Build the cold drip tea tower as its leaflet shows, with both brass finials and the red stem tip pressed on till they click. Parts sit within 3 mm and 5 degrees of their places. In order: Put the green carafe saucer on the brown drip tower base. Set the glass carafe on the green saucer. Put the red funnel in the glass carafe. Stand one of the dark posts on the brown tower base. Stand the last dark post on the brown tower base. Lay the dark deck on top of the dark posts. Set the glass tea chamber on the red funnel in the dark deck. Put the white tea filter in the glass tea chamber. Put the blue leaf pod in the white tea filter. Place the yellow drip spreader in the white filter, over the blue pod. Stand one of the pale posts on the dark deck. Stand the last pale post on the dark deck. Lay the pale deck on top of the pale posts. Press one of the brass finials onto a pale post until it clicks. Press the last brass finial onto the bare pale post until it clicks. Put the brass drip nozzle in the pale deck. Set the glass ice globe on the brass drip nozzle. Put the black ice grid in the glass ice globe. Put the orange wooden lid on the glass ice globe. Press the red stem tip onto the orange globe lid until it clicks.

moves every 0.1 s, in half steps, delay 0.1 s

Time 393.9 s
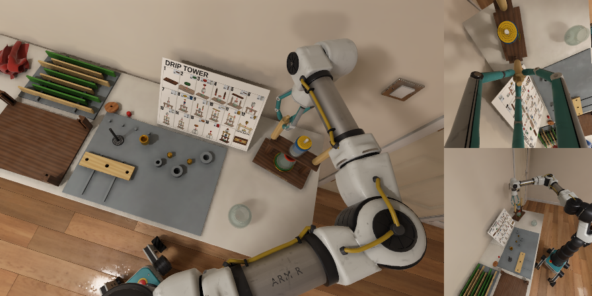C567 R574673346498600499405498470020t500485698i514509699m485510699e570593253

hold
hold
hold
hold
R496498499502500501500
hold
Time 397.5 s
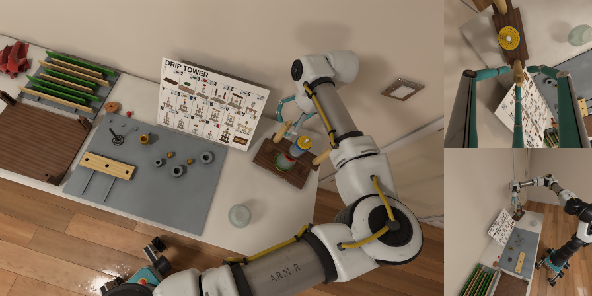C567 R577680346497600499404496473047t500470700i525515700m475515699e570594254

R496426499
R494392498
R474386495500496500500e497492503
R442404489500490500500
R407446487500484500500
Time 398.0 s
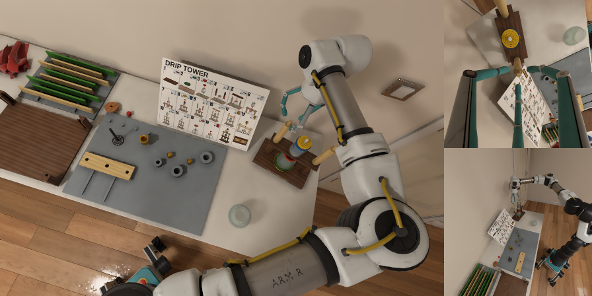C567 R576666346497600499404497472047t500470700i525515700m475515699e570591253

R383494482500480500500
R368530481500478500500
R363552479500478500500
R361560478500476500500
R359562478500476500500e494514523
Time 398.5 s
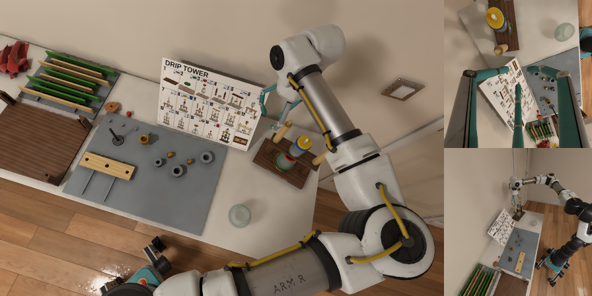C567 R556664343498600499408497461047t500470700i525515700m475515699e571591251

R359562478500476500500e491514531
R359562478499476502500e488516538
R359562478501478503500e482516549
R359562478501478503500e481518553
R359562478502478501500
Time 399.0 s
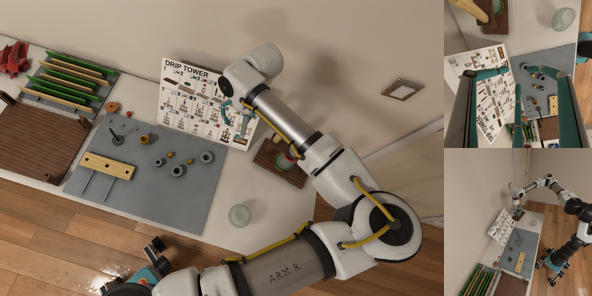C567 R529676339498600499416498447047t500470700i525515700m475515699e569593257

R361562478500476500500
R361562478500476500500
R361562478500476500500
R361562478502476501500
R362562476502476501500
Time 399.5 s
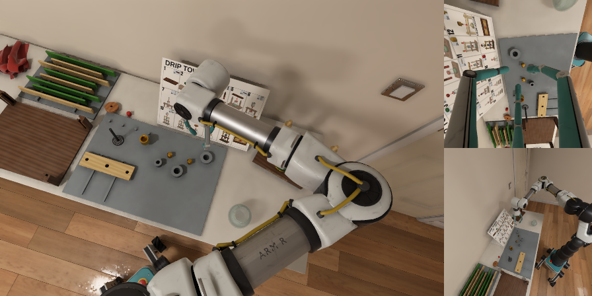C567 R502689336499600498425498434047t500470700i525515700m475515699e563596270

R362562476502476501500
R362562476502478501500
R361562478502478501500
R362562476502478501500
R362562476500476500500
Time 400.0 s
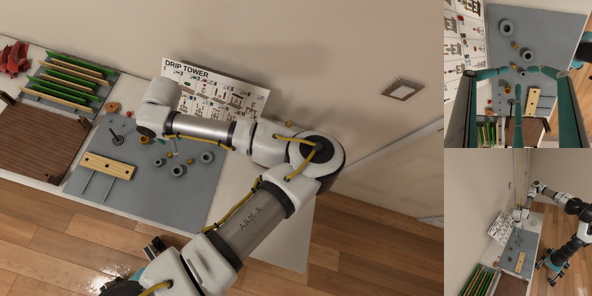C567 R476701332499600499436499423047t500470700i525515700m475515699e551603286

R362562476500476500500
R362562476502476501500
R362562476502476501500e394554567
R362562476502476501500e390556560
R361560478502478501500e386554554
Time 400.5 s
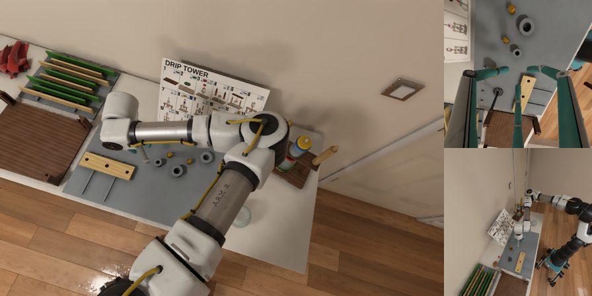C567 R449714328500600499449499414047t500470700i525515700m475515699e533615302

R362560476502478501500
R363560477502478501500
R366560476502476501500
R372558478502478501500
R388550480502480501500
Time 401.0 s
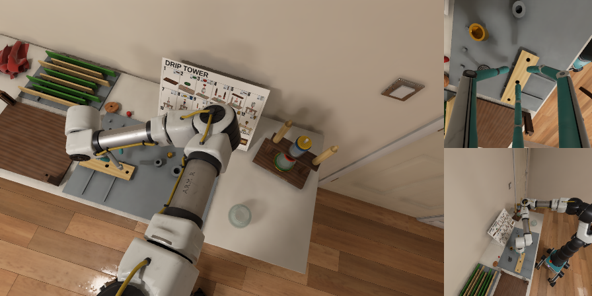C567 R422726325500600499463499407047t500470700i525515700m475515699e509626311

R410538484502486501500
R440524488502490501500
R467512492
hold
hold
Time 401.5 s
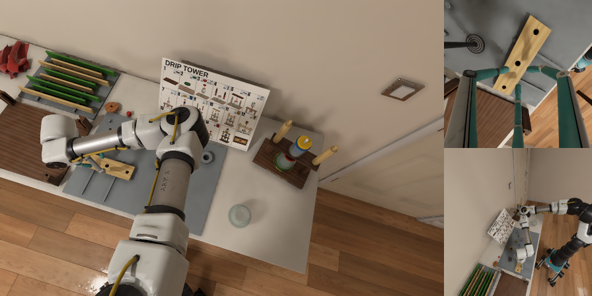C567 R406734322501600500472500404047t500470700i525515700m475515699e492633313

hold
hold
R499500497t500495500i505503500m495502500
R501502498t500489500i510506500m490505500
R501504498t500485500i513508500m487508500
R501504498t500484500i514508500m486509500
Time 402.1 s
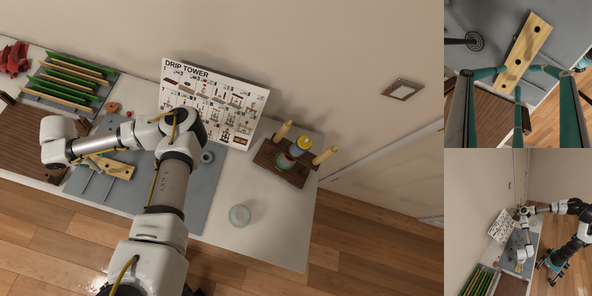C567 R405735322500600500472500404064t500461700i533519700m467519699e492634313

R499504497t500484500i514508500m485509500
R499506497t500487500i512507500m487507500
R501516498i508504500
R501528496
R501538496
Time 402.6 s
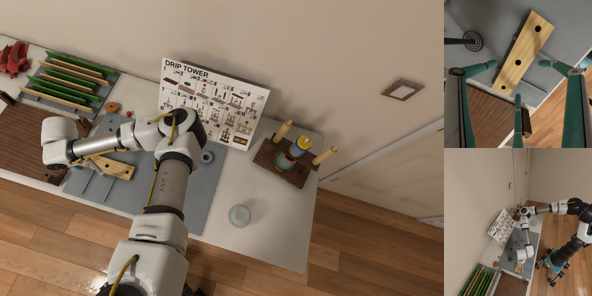C567 R405737322500600500472500404107t500440700i552530700m448530699e491634313

R501538496
R501528496
R501514498
hold
hold
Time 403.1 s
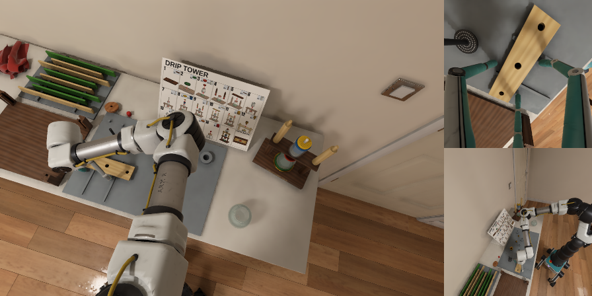C567 R405743322500600500472500404108t500440700i552530700m448530699e490637312

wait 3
Rt500504500i496498500m504497500
hold
Rt500504500i496498500m505498500
Rt500504500i496498500m505498500
Rt500504500i496498500m505498500
